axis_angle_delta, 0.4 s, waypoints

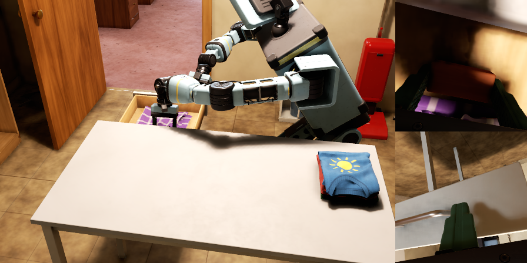R 503 -173 758, 41 71 -58, -86 51 1, 0. L 645 108 748, 7 25 -97, 97 -26 0, 74. Base. Camera 603 1676 1813, -5 -82 -56, -100 7 -1

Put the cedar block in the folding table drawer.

right position: 0.0 0.0 0.0
left position: 0.0 0.0 -0.5; gripper: 7.0
base: 0.0 0.0 0.0
